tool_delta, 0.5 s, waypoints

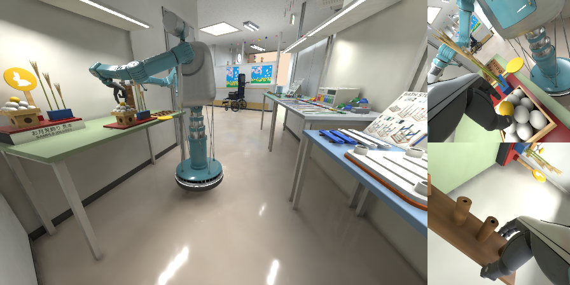R -816 12 1551, -69 13 72, -72 -1 -69, 74, tips 15 2 125, 21 91 126, 4 92 125. L -648 119 1122, 0 100 0, -35 0 -94, 26, tips 15 -18 124, 15 -75 125, 6 -43 74. Base. Camera 1036, -1 37 93, 100 1 0

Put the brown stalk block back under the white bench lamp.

R499500500500500500485t499525499i499485500m500491499 L501499464501500498500t500500500i500500500m500500500 B500500500
